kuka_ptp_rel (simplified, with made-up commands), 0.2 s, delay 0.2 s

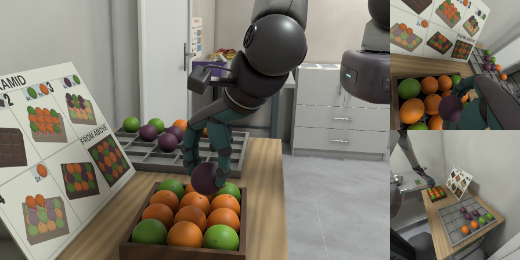R joints -39 54 25 96 113 -65 -34, 397 328 966, -1 -1 -100, 74 -67 0, 47, tips 15 16 124, 24 78 125, 7 77 125, -10 42 56, -22 42 51. Torso joints 830. Base. Camera 306 929 1205, 18 -95 -27, -98 -19 1

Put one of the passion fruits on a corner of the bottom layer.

PTP_REL {A1 -0.55, A2 1.55, A3 -0.57, A4 -0.48, A5 -1.16, A6 0.53, A7 0.97}
GRIP(31.6)
SET_thumb({thumb_x 0.7, thumb_y -2.4, thumb_z 0.4})
SET_index({index_x -0.5, index_y 1.2, index_z 0.6})
SET_middle({middle_x 0.2, middle_y 1.6, middle_z 0.5})
SET_ring({ring_x 0.1, ring_y 1.2, ring_z -0.3})
